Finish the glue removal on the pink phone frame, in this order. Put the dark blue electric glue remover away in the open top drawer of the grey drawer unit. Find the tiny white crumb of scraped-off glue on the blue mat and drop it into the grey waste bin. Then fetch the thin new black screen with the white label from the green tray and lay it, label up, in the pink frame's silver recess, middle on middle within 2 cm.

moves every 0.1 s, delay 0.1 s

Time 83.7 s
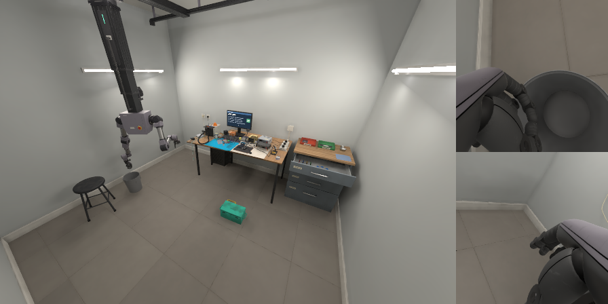C527 R296752780490599506490493599096t515488623i526605624m505606625r484606622l460602603e300707672 L113835736500587450501450413000t516461608i521450609m505456564r488458557l472461552e144708726

R500501500
Li500503499
Lt500499499i500501499
Lt500501500i500499500
Lt500503500i500495500m500501504r500501503l500501503
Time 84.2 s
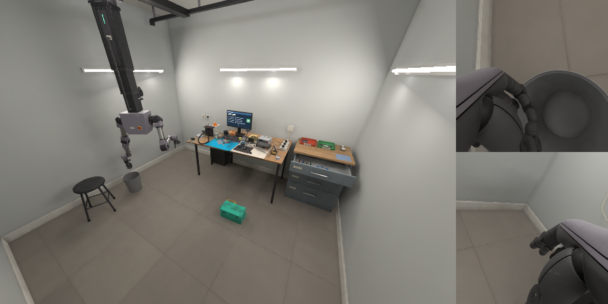C527 R296752780490599506490493599096t515488623i526605624m505606625r484606622l460602603e300706672 L114835736500587450501450413000t516461608i521449609m505456564r488458557l472461552e144708726

Lt500507500i501492500m500500506r500501505l500501504
Lt500510500i501490500m500501507r500501506l500501505
Lt500510501i501491500m500500506r500501505l500501504
Lt500505500
Lt500501500r500500502l500500502
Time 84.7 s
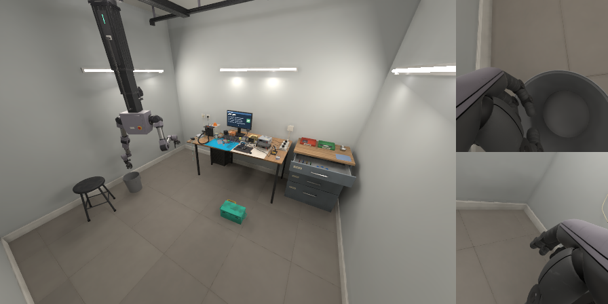C527 R296752780490599506490493599096t515488623i526605624m505606625r484606622l460602603e300706672 L114835736500587450501450413008t515471608i522438609m505457572r489460564l473462558e144708726

Lm500500501r500500501
hold
hold
hold
R500499500 Le500500500
R500496500e500496500 L500496500e500496500
